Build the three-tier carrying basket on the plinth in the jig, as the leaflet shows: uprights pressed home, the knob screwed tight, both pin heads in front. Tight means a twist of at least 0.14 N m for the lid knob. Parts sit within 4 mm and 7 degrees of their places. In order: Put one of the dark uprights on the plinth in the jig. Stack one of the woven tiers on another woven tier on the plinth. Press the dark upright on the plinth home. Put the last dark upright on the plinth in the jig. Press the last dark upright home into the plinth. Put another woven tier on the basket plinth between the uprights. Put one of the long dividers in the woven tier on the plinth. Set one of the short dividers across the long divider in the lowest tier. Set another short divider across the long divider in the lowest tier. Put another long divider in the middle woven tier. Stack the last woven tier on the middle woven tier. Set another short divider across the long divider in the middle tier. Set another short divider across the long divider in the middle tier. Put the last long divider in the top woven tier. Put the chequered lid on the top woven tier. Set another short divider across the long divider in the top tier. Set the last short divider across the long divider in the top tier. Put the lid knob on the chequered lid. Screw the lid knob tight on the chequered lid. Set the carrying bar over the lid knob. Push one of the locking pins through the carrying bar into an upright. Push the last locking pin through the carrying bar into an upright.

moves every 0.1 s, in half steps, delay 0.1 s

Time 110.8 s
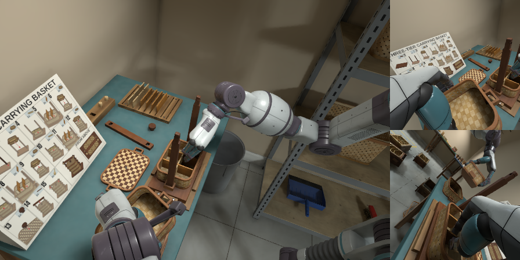C544 R519679401467595499454483413000t521544653i524572655m509555579e650667430 L482652325523594526573500432119t523524647i530383654m506385654e542587193

R500498500m500501506 L500498500
R500488500m500500504 L503490505
R502478500m500500503 L508478511500498502500
R504464503m500500503e491498505 L517460523498496502500
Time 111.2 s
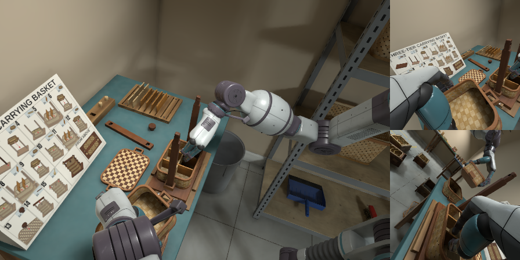C544 R519678401467595499454483413003t521542653i524575655m509555587e650667430 L483651325523594526574500432119t523524647i530383654m506385654e542587193

R511454506498502500500m500500503 L523444532496494501500
R528454513496508497500m500500503 L529426543493492503500
R549464524494514497500 L532414550493490505500
R564470541491520494500m500500502 L534406556491490505500e461476538
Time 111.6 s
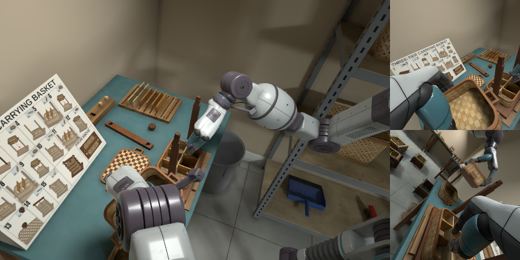C544 R523669403468595499451482415003t521542653i524575655m509554592e650666432 L488638333520595524577500436119t523524647i530383654m506385654e539585195

R568470556489526494500e569496501 L533406560489488506500e451472551
R554476569487530492500e557498499 L530412566489486506500e442472568
R534490578487532492500e540498500 L531426574487484506500e436478585
R504496590487532492500e514496504 L528436588487484508500e428478608
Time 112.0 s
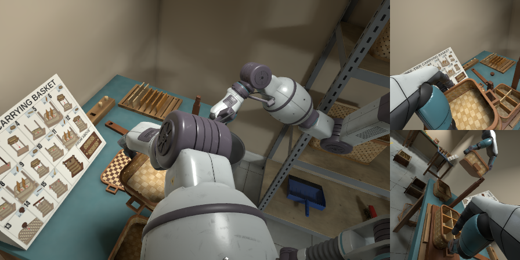C544 R536663415472596497434478428003t521542653i524575655m509554593e664666433 L494619346514597519583499444119t523524647i530383654m506385654e530580205

R485500595487534492500e491496507 L531450598487484508500e427478626
R468506596485534490500e472498508 L531468606487486506500e433480639
R454508594487534492500e458498509 L533478611487486506500e440480646
R443508592487534492500e446496509 L533484611489486508500e451480652
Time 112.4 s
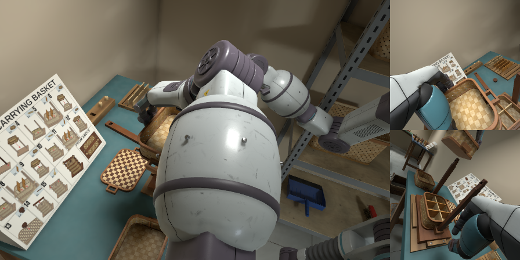C544 R533663433477597493419477446003t521542653i524575655m509554593e663665434 L500610364508599512589499454119t523524647i530383654m506385654e515576230

R437512589487534492500e438496510 L533494609489486508500e464482650
R430510584489532494500e432494509 L528498602491488507500e475484640
R426510579489532494500e428492507 L526504591491490505500e486488625
R421510574489534492500e422490506 L521510572493492505500e494494600
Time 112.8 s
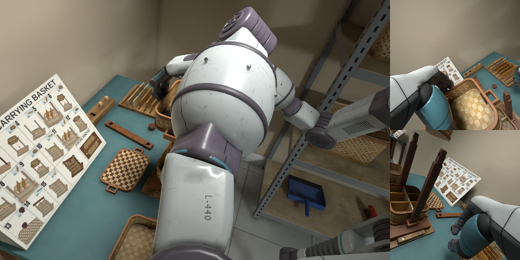C544 R518666453481597487406478472003t521542653i524575655m509554593e650664436 L506608389502600504593500464119t523524647i530383654m506385654e507572262

R418508570489534492500e418486505 L516514553495494503500e498498575
R414508567489534494500e416484503 L509516530498496502500
R413508565489534494500e415478500 L502516511
R411510561489534492500e413474500 L500510500
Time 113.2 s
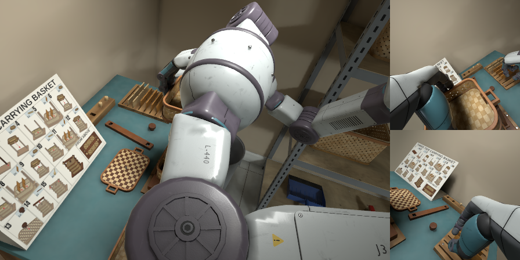C544 R503668467483597482402482495003t521542653i524575655m509554593e632661438 L509611399500600500595500468119t523524647i530383654m506385654e506571279

R409508560491534492500e411470502
R409510560491536492500e411466500
R410510558489536492500
R410510554489534494500
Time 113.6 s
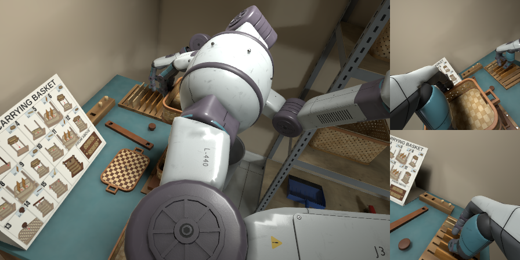C544 R484670480485596477403490521003t521542653i524575655m509554593e613654439 L509612399500600500595500468119t523524647i530383654m506385654e506572279

R413512551491532494500
R422514544493528495500
R435514536495524495500
R453520527497518495500
